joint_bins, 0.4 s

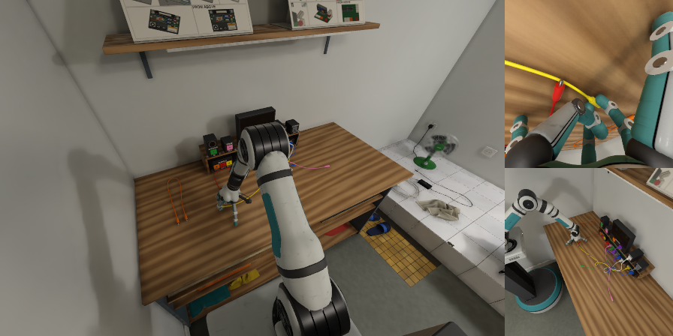R joints 5 48 98 35 37 -111, 624 37 10, 7 33 -94, 20 92 34, 30, tips 0 28 100, 111 -37 130, 11 16 146, -13 18 147, -112 -37 129. Torso joints 683. Base. Camera 18 153 835, 67 -30 -68, -41 -91 0

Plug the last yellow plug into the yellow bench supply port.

128 128 128 128 128 128 22 128 128 128 128 129 128 126 126 129 130 125 128 129 129 129 128 128 128 128
